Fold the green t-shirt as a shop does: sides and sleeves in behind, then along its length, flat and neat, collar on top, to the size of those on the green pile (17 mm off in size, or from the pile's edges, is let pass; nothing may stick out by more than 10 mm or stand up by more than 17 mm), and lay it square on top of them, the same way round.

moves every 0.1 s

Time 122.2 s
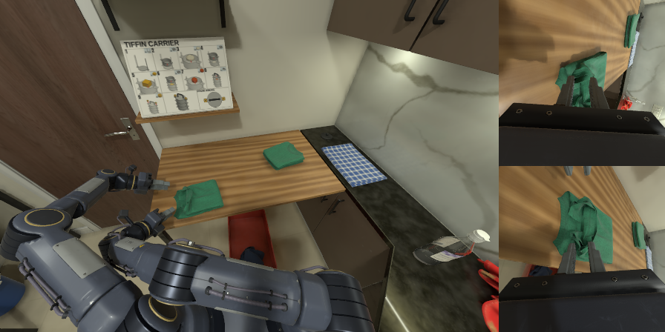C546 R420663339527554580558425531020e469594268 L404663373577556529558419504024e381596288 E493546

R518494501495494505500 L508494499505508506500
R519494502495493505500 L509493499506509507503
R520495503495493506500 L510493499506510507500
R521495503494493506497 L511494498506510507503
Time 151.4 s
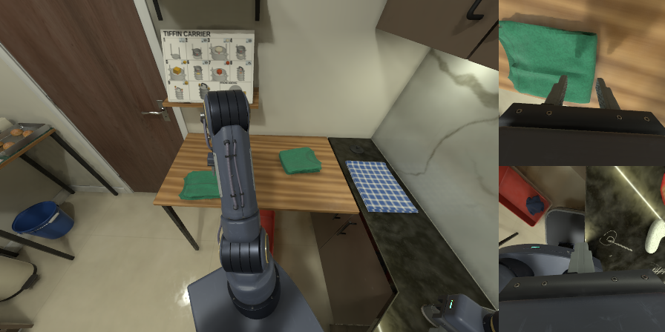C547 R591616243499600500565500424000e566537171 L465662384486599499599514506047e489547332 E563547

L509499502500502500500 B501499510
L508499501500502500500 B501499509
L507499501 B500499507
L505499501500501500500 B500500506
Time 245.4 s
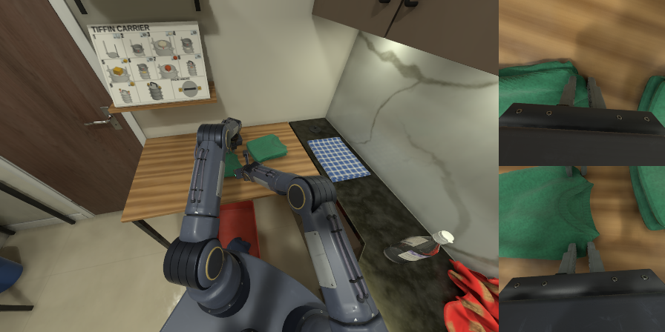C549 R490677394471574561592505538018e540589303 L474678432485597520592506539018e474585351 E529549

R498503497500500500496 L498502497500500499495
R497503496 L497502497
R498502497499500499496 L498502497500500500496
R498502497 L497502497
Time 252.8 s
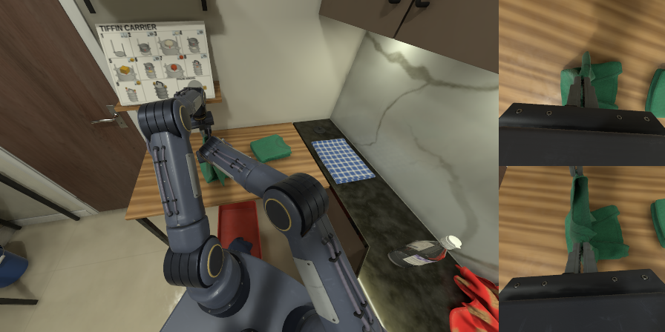C549 R461633380476574562593500536005e523568285 L445635419492597522593500536003e455555330 E529549

R519499502500503500500 L524498503500503500500 B498506513
R522499502500503500500 L526498503501503500500 B498506515
R524499501500503499500 L528499503501503500500 B498507516
R527498501500504500500 L532499503500503500500 B497508518
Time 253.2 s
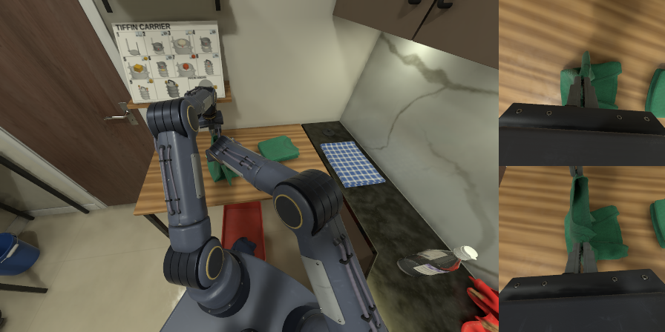C549 R470633381479575563595500532005e528565284 L457634421493597522595500531003e460556332 E529549

R528499501500504500500 L534499503500504500500 B497508519
R530499501500504500500 L536498503500504500500 B497508521
R532499501500505500500 L538499503500504500500 B497509521
R533499500500505500500 L539499502500505500500 B497509522
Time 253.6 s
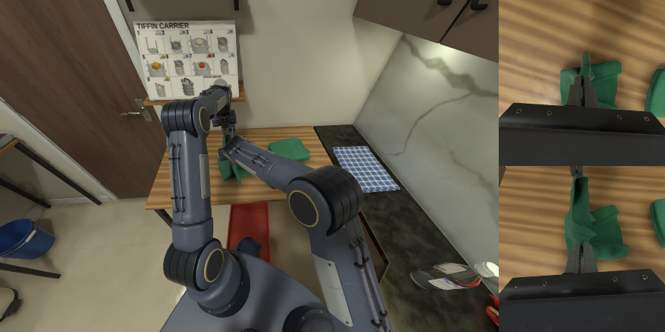C549 R483633382483575564597500525005e533560283 L473634423494597522597500525003e466557334 E529549

R533499499500505500500 L540499501500505500500 B497510523
R536499499500505500500 L542498500501505500500 B497510524
R534499499500504499500e518493499 L541499500501505500500 B497510523
R536499498500505500500 L542499499500505500500 B497510524
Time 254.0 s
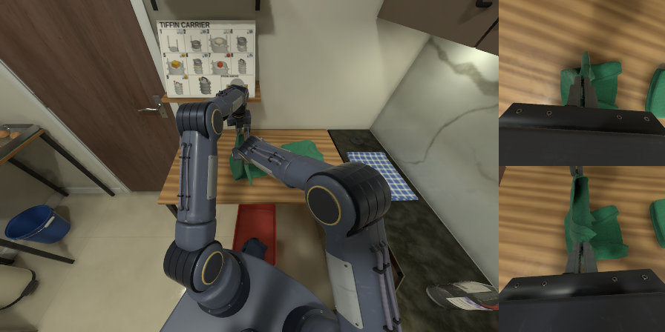C549 R498633382488575565598500518005e540556281 L491634423496597523598500518003e474559335 E529549

R536499497500505500500 L543499498500505500500 B497510524
R534499496500505500500 L540499498500504500500 B497510523
R534499496500505500500 L541498497500504499500 B496510523
R532499496500504500500 L539499496500505499500 B497509522
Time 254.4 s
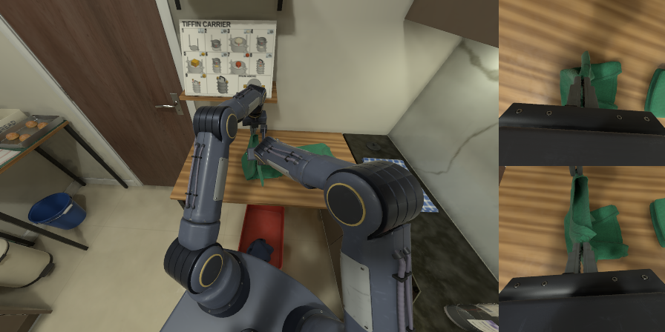C549 R513633381493575566599500511005e546552279 L509634423498597523599500511003e482562337 E529549

R530499495500504500500 L537499496501505500500 B497509521
R532500495500505500500 L538499495501504500500 B497509521
R528499494500504500500 L533499495500504500500 B497508520
R527498494500503500500 L531498495500504500500 B498508519
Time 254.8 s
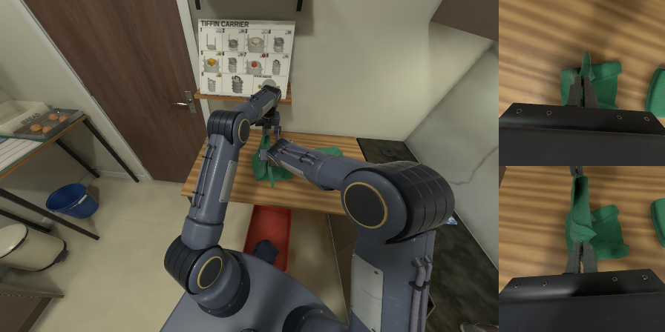C549 R526633379496575566600500505005e550549276 L524634421499597523600500505003e490566338 E529549

R526499495500503499500 L530499494500503500500 B498507517
R521500495500503499500 L526499495500503500500 B498506515
R520499494500503500500 L525499494500503500500 B498506514
R517499495500503500500 L520499495500502500500 B498505512
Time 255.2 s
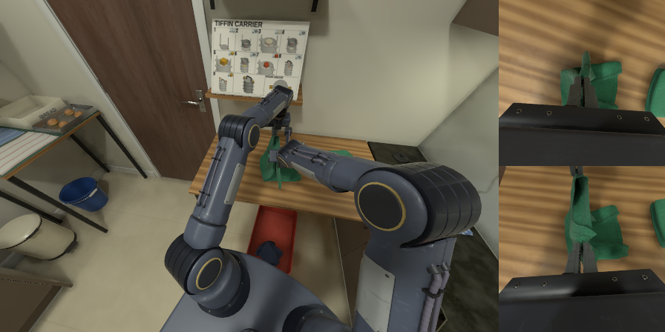C549 R535633378500575566600500501005e553548274 L535634420500597523600500500003e496569338 E529549

R514499496500502500500 L517499496500502500500 B499504510
R511499496 L514499496 B499503508
R509499497500501500500 L511499496501501500500 B499503506
R505499497 L506499497501501500500 B499502503
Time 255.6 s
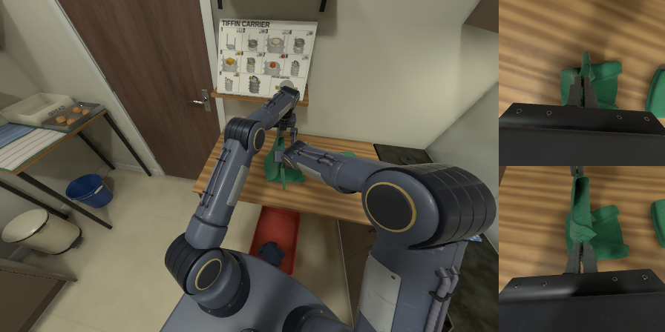C549 R539633377501575566600500499005e555547274 L540634419500597524600500498003e499572338 E529549

R502499497500501500500
hold
hold
R500499499
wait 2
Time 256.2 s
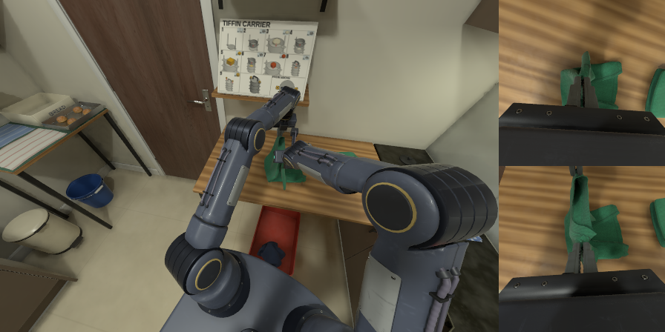C549 R540633377502575566600500498005e554547273 L540634419500597524600500498003e499572338 E529549

hold
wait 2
Le495504505
Le491505507
Le491506507
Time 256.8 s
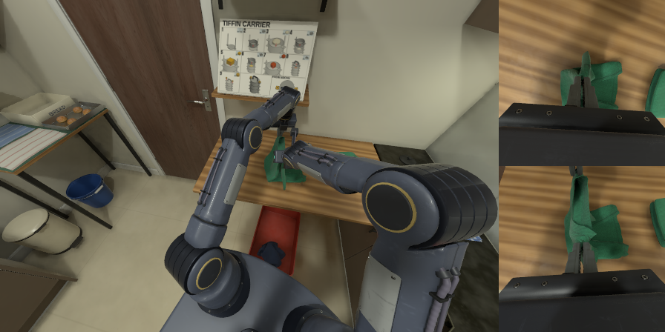C549 R540633377501575566600500498005e554547273 L541634419500597524600500498003e497572339 E529549

R499499499 L499499498
R494496500501499499500 L493496499500499499500e490499504
R487493500501499498500 L486492500501499498500e484493503
R484493500501499498500 L482492500501499498500
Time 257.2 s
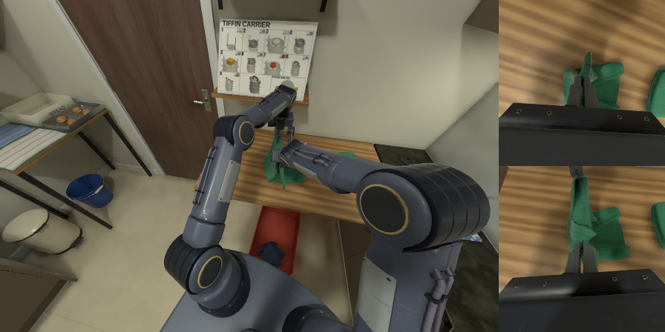C549 R536632377502574567600498499005e552546273 L536633419502597524600498499003e491571340 E529549

R484494499500500497500 L484494499500500497500
R485495499500500497500 L484495499500500497500
R483495499500500497500 L483495499500500497500
R482496499500500496500 L482495498500500496500
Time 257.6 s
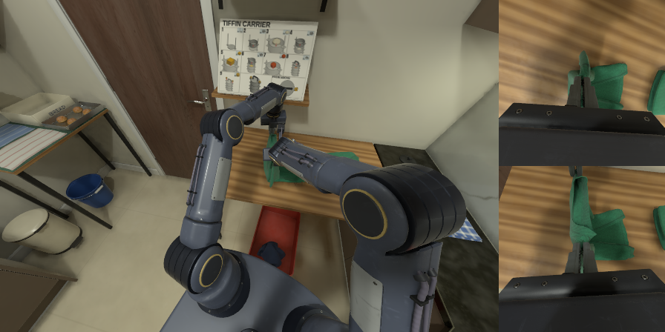C549 R529630377506574567600493499005e546547273 L529631419506597524600494499003e484566339 E529549

R480496499500500496500 L481496498500500496500
R479497498501500496500 L479497499500500496500
R479498498501500496500 L480498499500500496500
R478499498500500495500 L478499499500500495500
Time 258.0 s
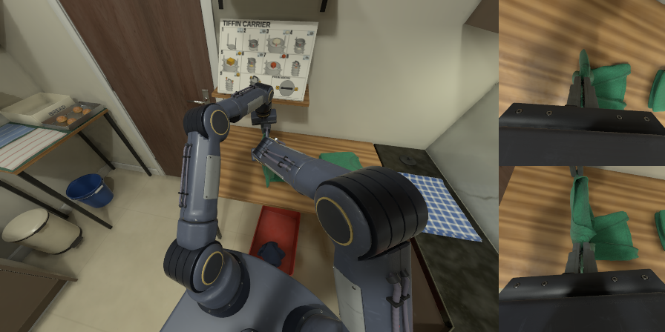C549 R520629377510573567599487499005e538548272 L520630419513596524599487499003e475562338 E529549

R478500499500500495500 L478500498500500494500
R478502499500500495500 L478501498500500494500
R477503499500500494500 L477503499500500494500
R477505499500500494500 L477504499500500494500
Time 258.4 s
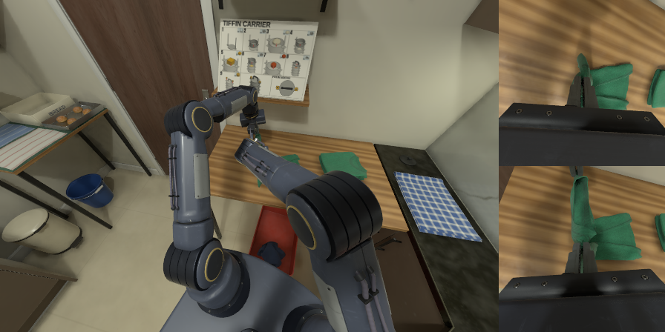C549 R510630378517573567598478499005e529552273 L510632419521595524598478499003e465560336 E529549

R477507499501500494500 L476506499500500494500
R476508498501500494500 L476508498500500493500
R476508498500500494500 L477508498500500493500
R477509499500500495500 L478509499500500493500
